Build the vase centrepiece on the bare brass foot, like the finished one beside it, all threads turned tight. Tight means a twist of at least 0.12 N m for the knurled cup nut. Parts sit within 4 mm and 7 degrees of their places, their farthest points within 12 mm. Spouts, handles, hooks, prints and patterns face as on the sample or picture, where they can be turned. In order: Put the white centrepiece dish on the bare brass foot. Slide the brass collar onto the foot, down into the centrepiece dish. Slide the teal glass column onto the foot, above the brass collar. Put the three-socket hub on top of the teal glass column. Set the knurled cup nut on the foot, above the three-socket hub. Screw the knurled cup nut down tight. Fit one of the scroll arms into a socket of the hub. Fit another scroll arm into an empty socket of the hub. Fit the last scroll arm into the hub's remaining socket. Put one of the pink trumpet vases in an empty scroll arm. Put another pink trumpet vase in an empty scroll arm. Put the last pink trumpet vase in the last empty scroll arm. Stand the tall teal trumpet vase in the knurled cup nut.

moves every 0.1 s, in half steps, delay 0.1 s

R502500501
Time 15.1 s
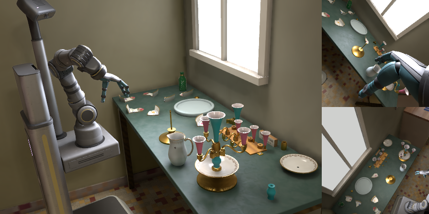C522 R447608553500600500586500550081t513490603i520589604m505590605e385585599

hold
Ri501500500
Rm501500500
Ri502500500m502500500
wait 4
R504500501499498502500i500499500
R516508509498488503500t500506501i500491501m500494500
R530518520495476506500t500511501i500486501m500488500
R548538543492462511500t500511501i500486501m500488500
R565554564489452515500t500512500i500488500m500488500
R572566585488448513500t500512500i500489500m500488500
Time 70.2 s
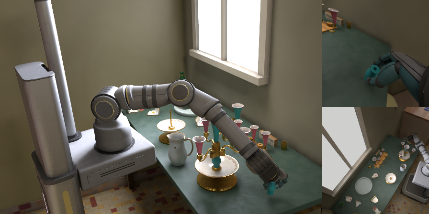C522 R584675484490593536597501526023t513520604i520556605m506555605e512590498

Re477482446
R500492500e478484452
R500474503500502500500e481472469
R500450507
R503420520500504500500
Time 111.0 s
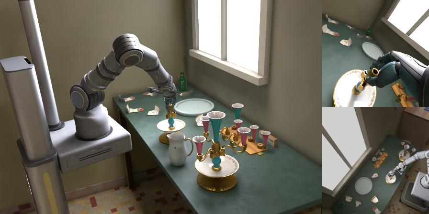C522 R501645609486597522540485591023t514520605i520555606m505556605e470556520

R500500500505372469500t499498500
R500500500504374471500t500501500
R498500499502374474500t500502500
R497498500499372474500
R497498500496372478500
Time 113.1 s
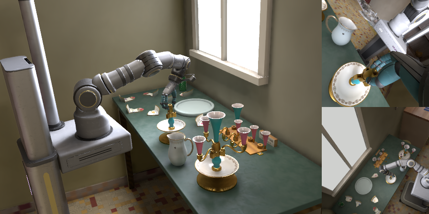C522 R501645608500600500422500437022t513521605i520556606m505557606e483579561

R500500497500512500500t500499500i500496500m500495500
R498500499500516500500i499499500m500494500
R500500500500534500500t500506499i499498499m500499499
R502500501500556500500t501512497i499495498m500498498
R502500501502586501500t501517496i499493498m500496497e512496447
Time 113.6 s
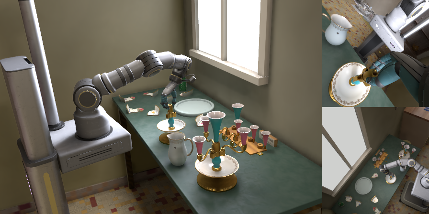C522 R501645608500600500415500447018t513521605i520552606m505552606e484579559

R500500500502610501500t501511497i499494498m500496498
R500498500502626501500
R500498500500632500500
R502498501500634500500t502512497m500495498
R502498501502634501500t502513497i498493498
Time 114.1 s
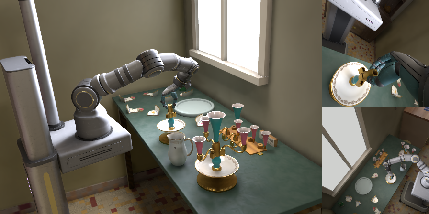C522 R501645608501600500403501524016t512523604i521551605m505552605e485574544

R502498501502634501500t502514496m500494497
R502498501502634501500
R502498501502634501500
R502498501501634498500m499495498
R503500500501634498500
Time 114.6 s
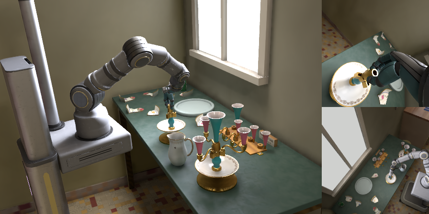C522 R501645609500600500459500591016t512523604i520551606m506552605e475558529

R501500498500630500500
R501500498500612500500
R503498500501590498500
R503496500501554498500
R503496500501526498500
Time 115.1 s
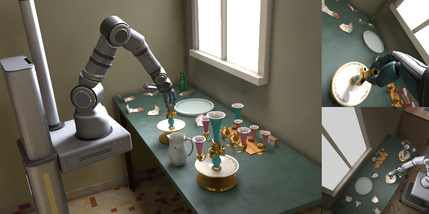C522 R501646608499600500555501583016t512524604i520552606m504553605e456542543

Rt503511497
Rt503508498i499494498m501496499
Rt502509498
hold
hold
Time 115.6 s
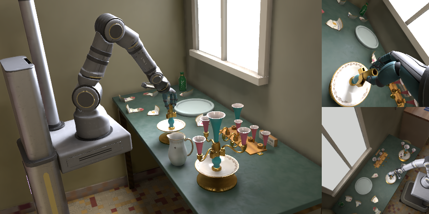C522 R501645608500600500565500576016t513523604i520552606m505553605e453540547

R500500500500496500500t500505499i499497499m500498499
R500500500500488500500t500501500i500501500m499500500
R500500500500468500500t500499500m500501500
R499500502498442499500t500498500i500502500m500502500
R499500502500410500500t500498500i500502500m500503500
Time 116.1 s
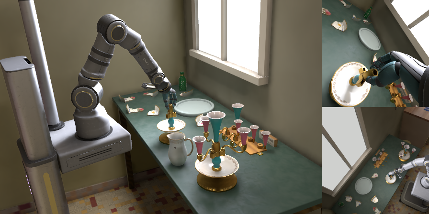C522 R501645608500600500555500583019t513522605i520553606m505554606e455541544

R502498501500386500500t500497500i500503500m500503500
R503496500502372501500t500495500i500507500m500505500e593592427
R503496500502366501500i500506500
R501498498502364501500t500498500i500504500
R501500498500364500500t500501500
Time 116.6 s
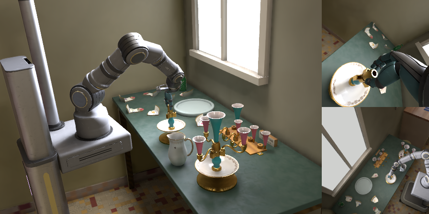C522 R501645609500600500481501598029t513517605i520559606m505559605e473556528

R500500497500364500500t500502500
R497502498497364500500
R497502498497364500500
R497500498497364500500
R498498499497364500500
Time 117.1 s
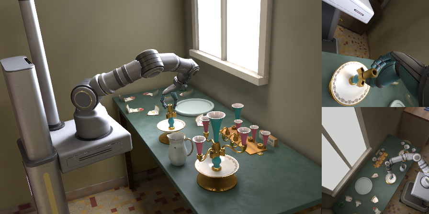C522 R501645609501600501403501525029t513518605i520560606m505560606e485574540

R498498499497366500500
R498498499497384500500
R498496499497408500500
R498498499498444499500
R500498500498472499500
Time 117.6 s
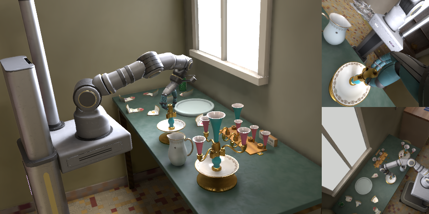C522 R501645608500600500418500443029t513519605i520560606m505560606e484580559

hold
R501498498500498500500
hold
Rt500503500i500495500m500497500
R498500499500504500500t500505500i500493500m500494500
